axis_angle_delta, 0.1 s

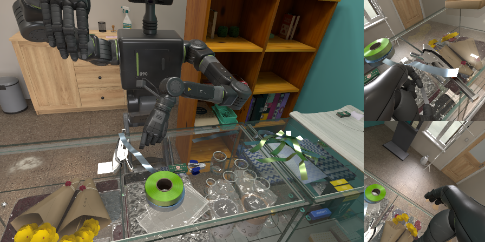R 543 -221 365, 0 0 -100, 100 0 0, 96, tips 15 -12 123, 21 106 124, 4 106 125, -13 107 122, -28 104 102. L 443 -92 -4, -11 -32 -94, -94 34 0, 21, tips 17 -21 106, 17 -72 108, 6 -43 66, -10 -40 59, -21 -40 53. Camera 1051 -158 504, -79 26 -56, 26 96 8

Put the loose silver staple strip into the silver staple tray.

right position: 0.1 0.0 0.0
left position: 0.1 0.2 0.9; rotation: 0.96 -0.28 0.00 1.4; gripper: 0.6; thumb: -0.1 -0.3 -0.1; index: 0.0 0.4 -0.1; middle: 0.0 -0.1 -0.1; ring: 0.0 -0.1 -0.1; little: 0.0 -0.1 -0.1
